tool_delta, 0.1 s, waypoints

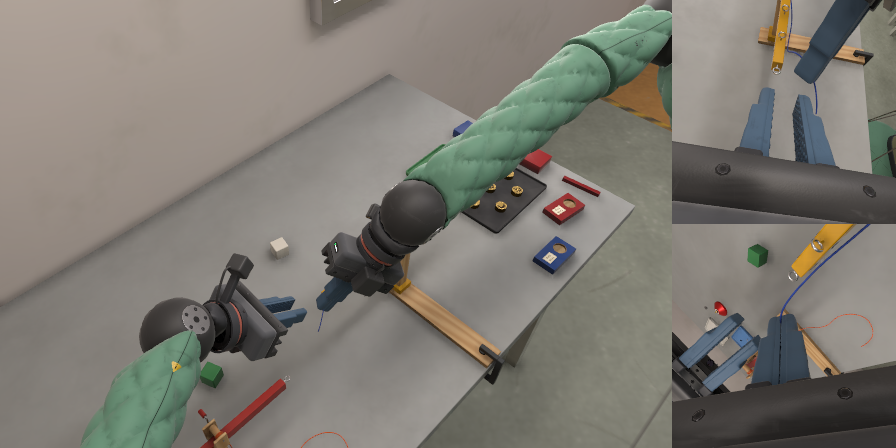R -17 723 488, -57 81 -14, 80 59 10, 0. L -68 717 469, 60 58 55, 67 0 -74, 18. Camera 939, 0 74 67, 100 0 0

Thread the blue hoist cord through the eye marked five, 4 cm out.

R508497497496523472500 L498490504495498503500
